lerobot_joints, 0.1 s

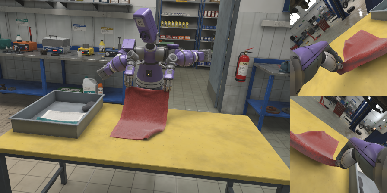R joints 86 31 -48 123 32 -108 60, 524 -95 998, 11 0 -99, 99 -6 11, 0, tips 12 38 124, 17 53 125, 3 53 126, -13 48 122. L joints 133 53 -103 120 56 -67 72, 547 152 997, 11 -1 -99, -99 6 -11, 0, tips 17 -37 125, 23 -52 126, 5 -51 125, -13 -47 122. Torso joints 398. Base. Camera 2012 128 1453, -94 -7 -33, -10 99 5
{"right_j1.pos": 86.4, "right_j2.pos": 31.0, "right_j3.pos": -47.7, "right_j4.pos": 122.8, "right_j5.pos": 31.6, "right_j6.pos": -108.2, "right_j7.pos": 59.9, "right_grip.pos": 0, "right_thumb_x.pos": 12.1, "right_thumb_y.pos": 38.1, "right_thumb_z.pos": 123.7, "right_index_x.pos": 16.9, "right_index_y.pos": 52.7, "right_index_z.pos": 124.8, "right_middle_x.pos": 3.5, "right_middle_y.pos": 52.7, "right_middle_z.pos": 125.7, "right_ring_x.pos": -12.5, "right_ring_y.pos": 47.5, "right_ring_z.pos": 121.7, "left_j1.pos": 132.7, "left_j2.pos": 53.1, "left_j3.pos": -102.5, "left_j4.pos": 119.7, "left_j5.pos": 55.8, "left_j6.pos": -66.8, "left_j7.pos": 72.3, "left_grip.pos": 0, "left_thumb_x.pos": 16.8, "left_thumb_y.pos": -36.8, "left_thumb_z.pos": 124.5, "left_index_x.pos": 22.6, "left_index_y.pos": -52.4, "left_index_z.pos": 126.3, "left_middle_x.pos": 4.6, "left_middle_y.pos": -50.7, "left_middle_z.pos": 125.5, "left_ring_x.pos": -12.7, "left_ring_y.pos": -47.2, "left_ring_z.pos": 121.7, "t1.pos": 397.6, "forward.pos": 0.0, "left.pos": 0.0, "turn_left.pos": 0.0}

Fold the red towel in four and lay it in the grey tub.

{"right_j1.pos": 98.2, "right_j2.pos": 33.6, "right_j3.pos": -51.4, "right_j4.pos": 123.0, "right_j5.pos": 39.7, "right_j6.pos": -110.5, "right_j7.pos": 65.7, "right_grip.pos": 0, "right_thumb_x.pos": 18.4, "right_thumb_y.pos": 65.2, "right_thumb_z.pos": 111.3, "right_index_x.pos": 19.4, "right_index_y.pos": 37.5, "right_index_z.pos": 118.7, "right_middle_x.pos": 5.0, "right_middle_y.pos": 42.8, "right_middle_z.pos": 120.5, "right_ring_x.pos": -12.5, "right_ring_y.pos": 47.4, "right_ring_z.pos": 121.7, "left_j1.pos": 137.5, "left_j2.pos": 52.5, "left_j3.pos": -99.5, "left_j4.pos": 115.1, "left_j5.pos": 63.7, "left_j6.pos": -64.2, "left_j7.pos": 61.7, "left_grip.pos": 0, "left_thumb_x.pos": 18.6, "left_thumb_y.pos": -66.3, "left_thumb_z.pos": 111.3, "left_index_x.pos": 18.8, "left_index_y.pos": -32.2, "left_index_z.pos": 117.2, "left_middle_x.pos": 5.0, "left_middle_y.pos": -42.2, "left_middle_z.pos": 121.2, "left_ring_x.pos": -12.7, "left_ring_y.pos": -47.5, "left_ring_z.pos": 121.8, "t1.pos": 395.0, "forward.pos": 0.0, "left.pos": 0.0, "turn_left.pos": 0.0}
